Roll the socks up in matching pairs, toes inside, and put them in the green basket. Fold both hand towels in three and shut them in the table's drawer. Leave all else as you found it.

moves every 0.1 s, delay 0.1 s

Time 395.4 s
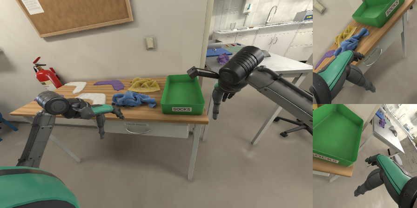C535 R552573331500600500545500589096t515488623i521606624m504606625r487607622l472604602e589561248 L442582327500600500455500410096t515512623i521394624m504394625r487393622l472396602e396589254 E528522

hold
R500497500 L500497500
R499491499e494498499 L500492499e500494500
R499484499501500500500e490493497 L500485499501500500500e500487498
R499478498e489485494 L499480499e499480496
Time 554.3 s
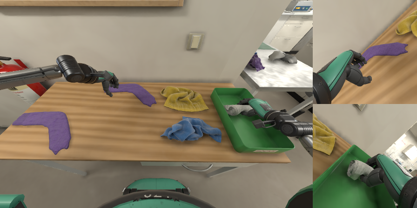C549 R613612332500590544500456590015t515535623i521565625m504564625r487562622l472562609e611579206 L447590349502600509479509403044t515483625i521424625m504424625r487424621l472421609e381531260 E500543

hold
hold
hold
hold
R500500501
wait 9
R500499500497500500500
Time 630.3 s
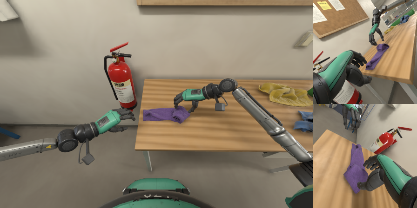C549 R536607331486599505407485534059t515510625i521584626m504584626r488584621l473586609e607581253 L469609312547579540439562450044t515482624i521423625m504424625r488423621l473422609e374542238 E500543

R509508496
R507510497501500502500t500496500i500503500m500503500r500503500l500503500
R505511498501500502500r500502500
R503514498501500502500t501500500i500500499m500500499r500501500
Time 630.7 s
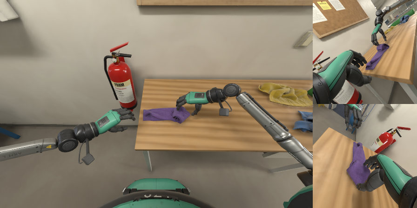C549 R540611330483598506407482533067t515506625i521588626m504588626r488588621l473589609e609581249 L469609312547579540439562450044t515482624i521423625m504424625r488423621l473422609e374542238 E500543

R501516499501500503500t500501500
R501516500501500503500t500500499i500501500r500498500l500499500
R501513500t500505500i500499500m500498500r500494500l500494500
R500508500500500501500t500501500i500499500m500500501r500499500l499500500
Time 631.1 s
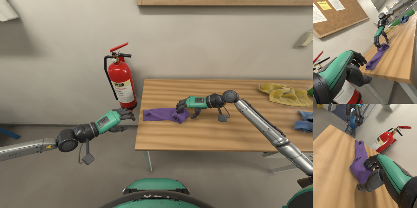C549 R540618330479598508408478533067t515506624i521588625m504587625r488587621l473588609e608583246 L469609312547579540439562450044t515482624i521423625m504424625r488423621l473422609e374542238 E500543

Ri500499500r500502500l500502500
Rt500498500m500501500l500501500
Rl500501500
hold
hold
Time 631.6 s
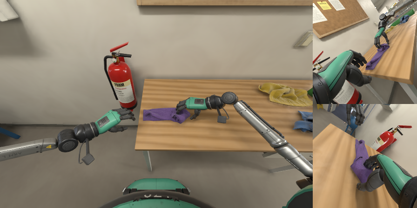C549 R540619330479597507408477533066t515507624i521587625m504587625r488588621l472590609e608584245 L469609312547579540439562450044t515482624i521423625m504424625r488423621l473422609e374542238 E500543

R500501500
hold
R499502500
R499502500
hold
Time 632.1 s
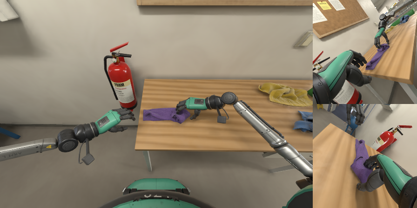C549 R540619330479597507408477533066t515506624i521587625m504587625r488588621l472590609e608584245 L469609312547579540439562450044t515482624i521423625m504424625r488423621l473422609e374542238 E500543

Rt500502500i500499500r500495500l500495500
R499501500501500501500t500508500i500496500m500498500r500494500l500494500
R498501500501500502500t501514500i500493500m500496500
R497501501501500503500t501519499i500490500m500494500r500497500l500498500
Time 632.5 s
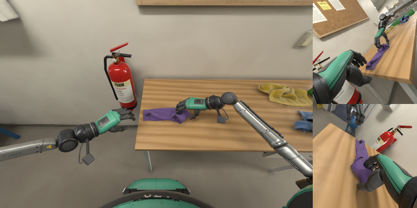C549 R540619330478597508408477533060t515510624i521584625m504586625r488583621l472584609e608584245 L469609312547579540439562450044t515482624i521423625m504424625r488423621l473422609e374542238 E500543

R497501501501500503500t501514498i500491499m500494499r500495500l500496500
R498500501501500502500t499494500i500499500m500497500r500499500l500499500
R498500501501500502500t499492501i500501500m500497500r500498500l500498500
R498501501501500503500t499500500i500499500m500500501r500495500l500495500
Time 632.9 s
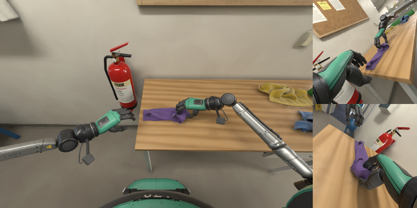C549 R539620330475596509409473533044t515520624i521577625m504580625r488579621l472582609e607585244 L469609312547579540439562450044t515482624i521423625m504424625r488423621l473422609e374542238 E500543

R498502501501500503500t501511499i500494500m500499500
R498503501501500503500t501517497i500491499m500498499
R498501501501500504500t501517496i500491499m500496499r500498500l500498500
R498500500501500504500t501513497i500492499m500495500r500497500l500497500
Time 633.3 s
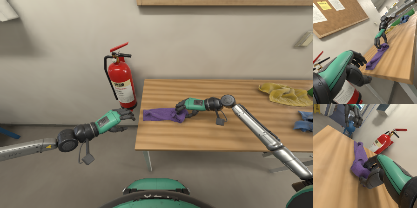C549 R537620331470595511411468532029t516531622i521571625m504578624r488574622l472576609e606586244 L469609312547579540439562450044t515482624i521423625m504424625r488423621l473422609e374542238 E500543

R498500500501500504500t501508498i500493499m500495500r500496500l500496500
R498501500502500504500t500505499i500494499m500495500r500495500l500495500
R498502501502500504500t500505499i500494499m500496500r500496500l500496500
R497502501502500505500m500497500r500496500l500496500
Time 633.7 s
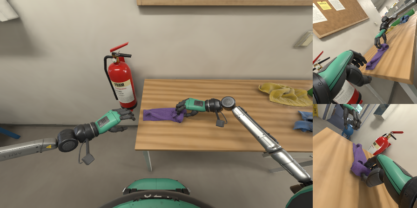C549 R536620331464593513413462531014t516540620i521565624m504572624r488569622l472571609e605587242 L469609312547579540439562450044t515482624i521423625m504424625r488423621l473422609e374542238 E500543

R497502501502500506500t501505499i500494499m500497500r500497500
R498502500502500506500t501506499m500497500r500497500l500497500
R499502500502500507500i499494498m500497499
R499501500503500508500t501506498i499493498m500497499r500497500l501498500
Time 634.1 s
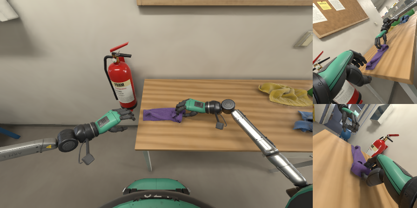C549 R535621331456589516417454530010t516542621i521564625m504569625r488566622l472567609e603590241 L469609312547579540439562450044t515482624i521423625m504424625r488423621l473422609e374542238 E500543

R499502500503500509500t501507498i499492498m500497499l501498500
R498502500504500510500i500492498
R499502500504500511500r500498500
R499503500504500513500i500491498m500498500l500499500
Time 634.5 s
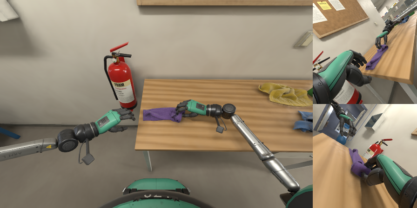C549 R534621332444580520424441527008t516543621i521564625m504567624r488564622l473565609e599593238 L469609312547579540439562450044t515482624i521423625m504424625r488423621l473422609e374542238 E500543

R499502501504500511500m500497500
Rt501507498l500499500
Rr500498500l500499500
R499501500500500500500t501508497i500490497m501497499l500498500
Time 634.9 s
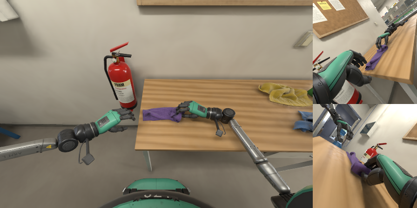C549 R534621332435572524432431525008t516543621i521564625m504566625r487563622l473563609e594597236 L469609312547579540439562450044t515482624i521423625m504424625r488423621l473422609e374542238 E500543

Rr500497500
Rm500496499
R499501500r500498499
hold
Ri499489497
R499501500
hold
hold
R499502500
Rt500508497
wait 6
R498497501499499496500
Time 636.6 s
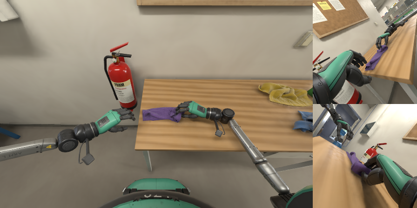C549 R533621332435572524432431525007t516543621i521564626m504566625r487561622l473562609e594597236 L469609312547579540439562450044t515482624i521423625m504424625r488423621l473422609e374542238 E500543

R497493502497499493500
R496489502496499489500
R494486502495498486500t501509497l500499500
R493485502495498485500
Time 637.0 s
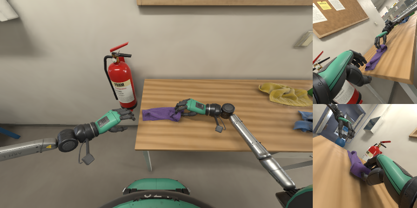C549 R532618332444581519424441526007t516542622i521564625m504565625r487561622l473562609e598594238 L469609312547579540439562450044t515482624i521423625m504424625r488423621l473422609e374542238 E500543

R493486502495498485500r500498500
R493488502495497485500t501510496m500496499
R492488502496496485500i499489497
R491489502497496486500
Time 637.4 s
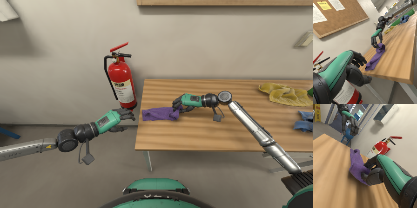C549 R530614333464593511411462527007t516542622i521563625m504565625r487560622l473561609e603588247 L469609312547579540439562450044t515482624i521423625m504424625r488423621l473422609e374542238 E500543

R491489502496496486500t500511496
R490490502496495485500r500499500l500499500
R490492502496495485500
R490494502496495485500t501512495r500498500
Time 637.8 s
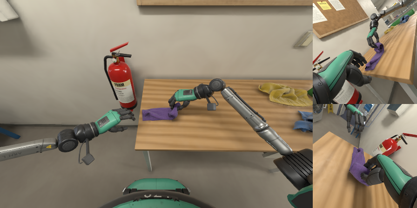C549 R527610333485599504404485522007t516541622i521562625m504564625r487560622l473561609e601583258 L469609312547579540439562450044t515482624i521423625m504424625r488423621l473422609e374542238 E500543

R490496501497495485500i500489497m501497499
R489498501498495485500
R489499501498495485500
R489500501498495485500t500513495m500497499
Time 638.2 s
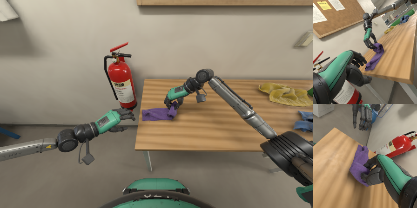C549 R523609334508600499401508515007t516541623i521562626m504564625r487559622l473561609e595579269 L469609312547579540439562450044t515482624i521423625m504424625r488423621l473422609e374542238 E500543

R489500500498495485500
R490501500498496486500l500499500
R492501500499496487500
R494501500499497490500m500497499
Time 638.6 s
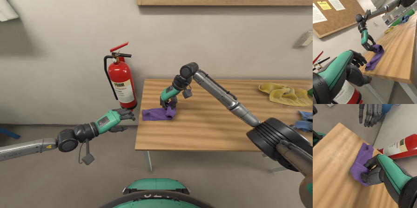C549 R520609334529596497405529508007t516541623i521562626m504564625r487559622l473560609e587576278 L469609312547579540439562450044t515482624i521423625m504424625r488423621l473422609e374542238 E500543

R495501500499498493500
hold
hold
hold
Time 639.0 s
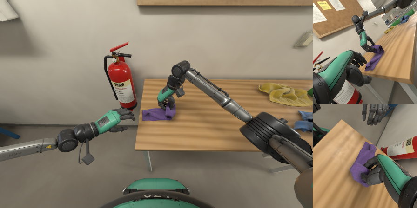C549 R519609334538593497407538505007t516541623i521562626m504563625r487559622l473560609e583574282 L469609312547579540439562450044t515482624i521423625m504424625r488423621l473422609e374542238 E500543

hold
R498502499500498497500
R495504499500497494500
R491506499500496491500
R489508499500496489500
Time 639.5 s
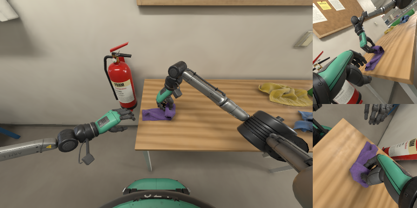C549 R517610334543590499410543503007t516541623i521562626m504563625r487559622l473560609e581573283 L469609312547579540439562450044t515482624i521423625m504424625r488423621l473422609e374542238 E500543

R487508499500496489500
R486507499501497489500
R484506500501497488500
R484505499500497489500e476488511
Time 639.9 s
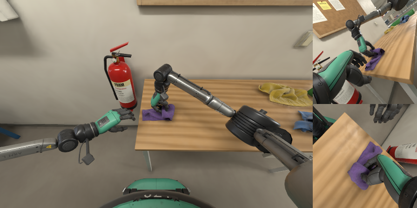C549 R512614334558582502418558498007t516541623i521562626m504563625r487559622l473560609e572572287 L469609312547579540439562450044t515482624i521423625m504424625r488423621l473422609e374542238 E500543

R487504499500498492500e482487510
R491502500501499495500e488490507
R496501500500499497500
hold
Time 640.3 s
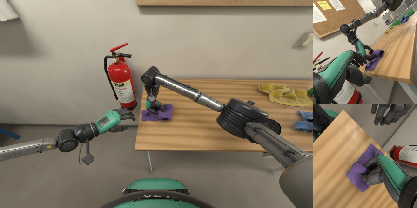C549 R508615334567575504426567496007t516541623i521561626m504563625r487559622l473560609e564567291 L469609312547579540439562450044t515482624i521423625m504424625r488423621l473422609e374542238 E500543

hold
hold
hold
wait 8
Rt500512496m500497499 L497498502499499501500
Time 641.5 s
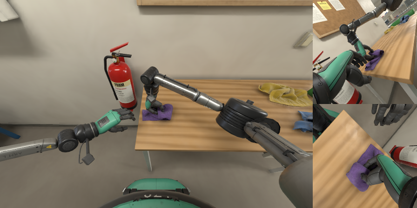C549 R508615334567574504426567496007t516541623i521561626m504563625r487559622l473560609e563567291 L469609312547579540439562450044t515482624i521423625m504424625r488423621l473422609e374542238 E500543

R499500500t500503499i500495498m500498500r500502500l500503500 L495496503498497502500
Rt499493501i500500499m500499501r500504500l500505500 L493493505497496503500
R498500500t499491501i500502500m500500501r500504499l500505500 L491492506496496504500
R498500500501501501500t499489501i500504500m500503500r500505499l500506500 L490492506496496504500
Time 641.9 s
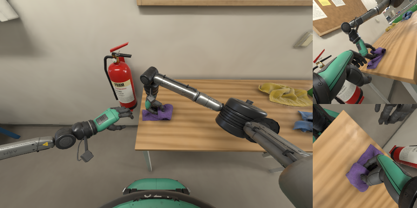C549 R507615334567574503426567496012t516536624i521562625m504563625r487561622l473563609e563567291 L466607314543582539440558445044t515482624i521423625m504424625r488423621l473422609e374542237 E500543

R498500500t499494501i500502501m500499500r500501500l500501500 L491492505497496504500
R498499500500500502500t500494500i500504500m500504500r500505500l500504500 L492492505497495503500
R495499500500500503500t500498500m500503500 L492493505497496503500
R494498500500500503500 L491493506497496503500
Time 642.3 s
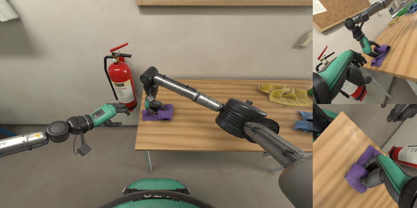C549 R506615334565576504424565496025t515527625i521566626m504566626r487566621l472568609e563567291 L462604316536586537441552438044t515482624i521423625m504424625r488423621l473422609e373540234 E500543

R493497500500500503500t500498500i500503500m500503500r500503500l500503500 L491492506497496503500
R494497500500500504500i500502500m500502500 L491493506497496503500
R495497499499500505500t500496500i500503500m500504500r500503500l500504500 L491492507497496503500
R498495499499500506500t500498500m500502500l500502500 L490492506497495503500
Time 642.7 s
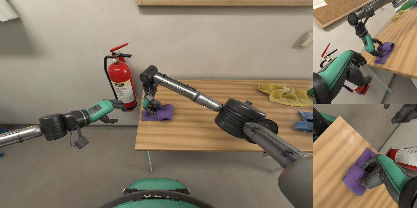C549 R503614334561579503421561497030t515525625i521569625m504569626r487570621l472571609e562567291 L458601319530589535442546433044t515482624i521423625m504424625r488423621l473422609e373538232 E500543

R500491500500500508500t500496500i500504500m500504500r500504500l500504500 L490492506497496502500
R502488501500501511500t500498500i500502500m500501500r500502500l500502500 L490493506497496502500
R503486501499501512500t500496500i500504500m500504500r500504500l500504500 L490493507497496503500
R504484501499501512500t500498500i500502500m500502500r500501500l500502500 L490492507497496503500
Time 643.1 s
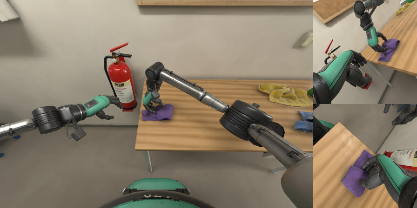C549 R503611334550587502413550497037t515521625i521573625m504573626r487573621l472575609e567568290 L453598322524591533445541427044t515482624i521423625m504424625r488423621l473422609e373537230 E500543

R505485501500500513500t500495500i500504500m500504500r500504500l500504500 L491493506496496502500
R505488501500500513500t500498500i500501500m500501500r500502500l500502500 L492493505497496502500
R506493502499501513500t501495500i500504500m500504500r501505500l500504500 L493494504498497502500
R508497502499502514500t501498500i500502500m500502500r501502500l500502500 L494495504498498502500
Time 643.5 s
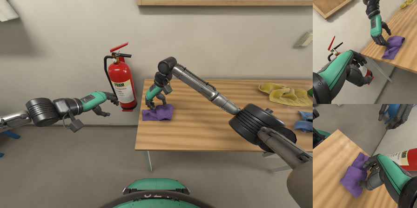C549 R504605334532595502405532497044t514517625i521576625m504576626r487577621l472579609e574570288 L449595324519594530448535422044t515482624i521423625m504424625r488423621l473422609e373537230 E500543

R511499502500502515500t500496500i500504500m500504500r500504500l500504500 L495496504498498501500
R515500502500502515500t500498500i500502500m500502500r500501500l500502500 L496496503498498501500
R518500502500503515500t500496500i500504500m500504500r500504500l500504500 L496496502498498501500
R521500503500503515500t500498500i500502500m500502500r500502500l500502500 L496496502499498501500
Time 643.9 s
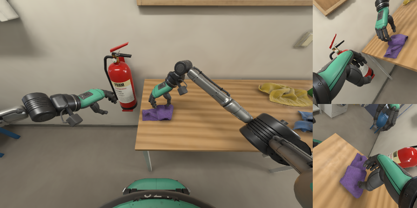C549 R508605335510599501401510500052t515514625i521580625m504580626r488580621l472583609e583575282 L447593325517595527450532420044t515482624i521423625m504424625r488423621l473422609e373537230 E500543

R521501503500502514500t500497500i500503500m500503500r500503500l500503500 L497497502499498501500
R520501503500502512500 L498498502499498501500
R516501502500502510500t500497500i500502500m500502500r500502500 L499499501499499501500
R512501501500501507500t500498500 L499499500
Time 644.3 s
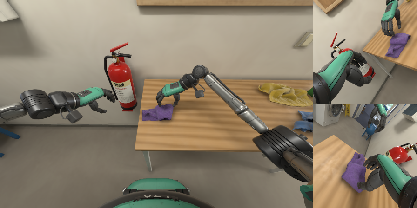C549 R516605337490600501401490503058t515511625i521583625m504583626r488584621l472586609e591578274 L446593326515595526452530418044t515482624i521423625m504424625r488423621l473422609e373536230 E500543

R506500500
R502500500500500501500
hold
hold
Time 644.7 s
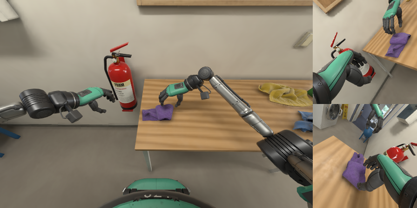C549 R518605337485599501401485504060t515509625i521584625m504584626r488585621l472587609e594580271 L446592326515596526452530418044t515482624i521423625m504424625r488423621l473422609e373536230 E500543

R502504499500500501500
R505510497500501502500t500501500
R507516497500501503500
R506519497500501504500t500502500i500498500m500498500r500498500l501498500
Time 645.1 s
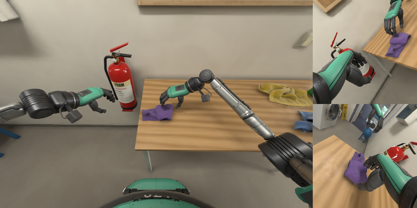C549 R520608336483599501402483505060t515509625i521584625m504584626r488585621l472587609e594580269 L446592326515596526452530418044t515482624i521423625m504424625r488423621l473422609e373536230 E500543

R504521498500501505500t500504500
R502521500500500505500t500501500
R501517500500500504500t500503500i500498500m500499500r500495500l500495500
R500511500500500503500t500500499i500499500r500499500l499500500
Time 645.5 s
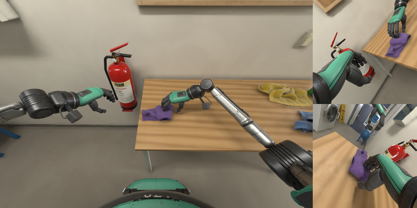C549 R521617336476597501403476505056t515512625i521582625m504582626r488583621l473584609e595584265 L446592326515596526452530418044t515482624i521423625m504424625r488423621l473422609e373536230 E500543

R500506499t500499500r500501500l500501500
Rt500499500
hold
Ri499500500
hold
Ri500501500
Rm501500499
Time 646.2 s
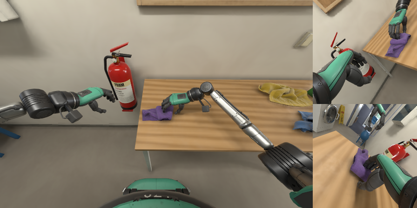C549 R521619336474597501404474505056t515512624i521582625m504582626r488582621l473584609e594585263 L446592326515596526452530418044t515482624i521423625m504424625r488423621l473422609e373536230 E500543

R500501500
hold
R499502500
hold
Rt500502500i500498500m500499500r500498500
R499502500500500501500t500504500r500495500l500495500
R498502500500500502500t500510499i500495499m500498500r500495500
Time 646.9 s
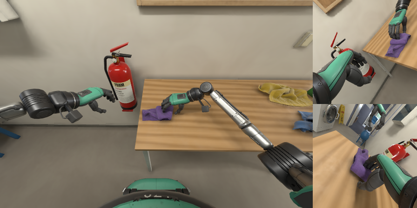C549 R521619336474597501403474505056t515512624i521582625m505582625r488582621l473584609e594585264 L446592326515596526452530418044t515482624i521423625m504424625r488423621l473422609e373536231 E500543

R498501500500500502500t501515498i500493499m500496500r500496500l500496500
R498501500500500503500t501516498i500491499m500495500r500497500l500497500
R498500500500500503500t501513498i500491500m500494500r500495500l500495500
R498500500500500503500i500492500m500494500r500494500l500494500
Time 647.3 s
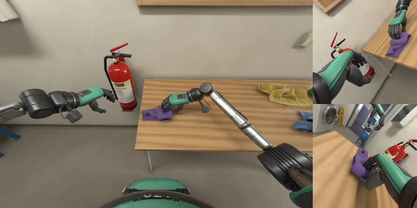C549 R520620336471596501404471505036t516526623i521575625m505578625r488576621l473578609e594586263 L446592326515596526452530418044t515482624i521423625m504424625r488423621l473422609e373536230 E500543

R498501500500500503500t500505500i500494500m500495500r500494500l500494500
R498502499500500503500t500501501m499496500r500494500l500495500
R498502499500500504500t499498501r500495500l500495500
R498501500501500504500m500497500r500496500l500496500
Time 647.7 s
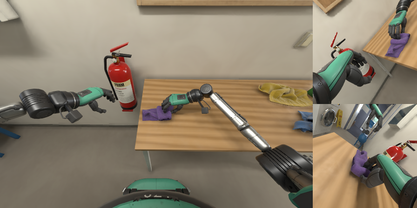C549 R519620336467594501406467505022t516533622i521568625m504571625r488569621l473571609e593587262 L446592326515596526452530418044t515482624i521423625m504424625r488423621l473422609e373536230 E500543

R499501500501500504500t499498500m500498500r500499500l500498500
R498501500500500505500t499494502i500501501m500500501r500503500l500502500
R498501500500500505500t500497501r500499500l500499500
R498501500500500505500t500504500i500498500m500499500
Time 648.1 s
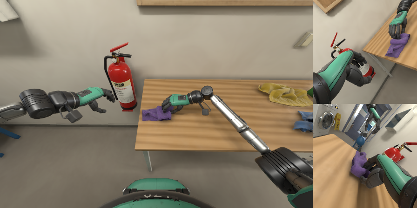C549 R518620336460592502408460505024t515529623i521568625m504569625r488567621l472568609e592588261 L446592326515596526452530418044t515482624i521423625m504424625r488423621l473422609e373536231 E500543

R498502500500500506500t501512497i500493498m500496499r500496500l500497500
R498502500500500507500t501516495i500491497m500495498
R499501500500500507500t501514496i500492498m500495499r500498500l500498500
R499501500501500508500
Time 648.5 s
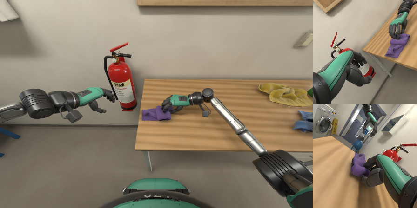C549 R517620336452588502412452505014t515537622i521564624m504566624r488564621l472566610e591590260 L446592326515596526452530418044t515482624i521423625m504424625r488423621l473422609e373536230 E500543

R499502500501500509500i499494499r500498500l500498500
R499502500500500509500t501508497i499493498m500497499r500498500l500498500
R499502500500500510500i499492498m500496499r500498500l500498500
R499502500501500511500r500498500
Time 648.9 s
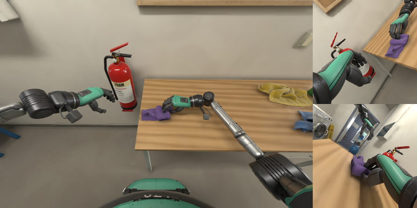C549 R516620336441581503419441504009t515540621i521563624m504565624r488562622l472564610e588593258 L446592326515596526452530418044t515482624i521423625m504424625r488423621l473422609e373536231 E500543

R499501500501500508500
Rt501509497l500499500
R499501500i500492498
Rr500499500
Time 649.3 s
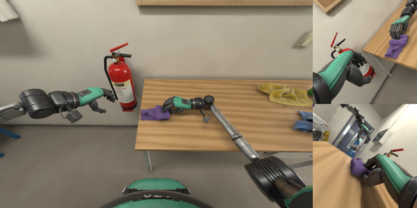C549 R515620336433574504426433504008t515540621i520563625m504563624r488561622l472562609e586594257 L446592326515596526452530418044t515482624i521423625m504424625r488423621l473422609e373536230 E500543

R499501500m500496499
R499501500r500498500l500499500
Ri500491498
R499501500
Rt502510497
R499502500
Ri499491497m501496499r500498500l500499500
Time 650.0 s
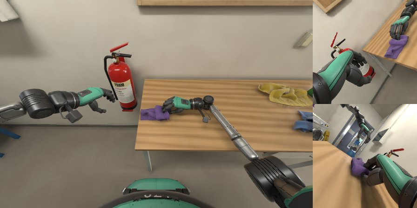C549 R515621336433574503426433504008t515540622i521562625m504563625r488560622l472561609e585595257 L446592326515596526452530418044t515482624i521423625m504424625r488423621l473422609e373536231 E500543

Rt501511496i499490497m501495499
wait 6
R499502500
hold
hold
R504499499499500499500
R510497499499500497500
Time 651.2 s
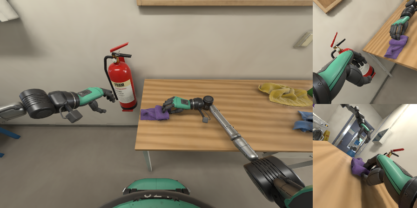C549 R515621336433574504426433504007t515540622i521562625m504563625r487559622l472560609e585595257 L446592326515596526452530418044t515482624i521423625m504424625r488423621l473422609e373536231 E500543

R516496499500501494500l500499500
R521494500500501493500r500498499
R524493499499500492500
R525492500499499492500
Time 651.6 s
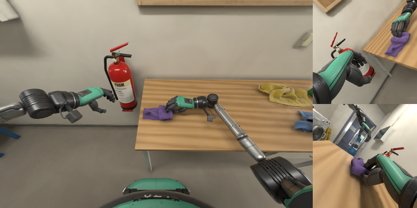C549 R521619336438579504422438505007t515540622i521562625m504562625r487558622l472559609e590593256 L446592326515596526452530418044t515482624i521423625m504424625r488423621l473422609e373536230 E500543

R525493500500499491500
R524493500500499491500i500490497
R516492500499499490500t502512495
R506491499499499488500m500496498
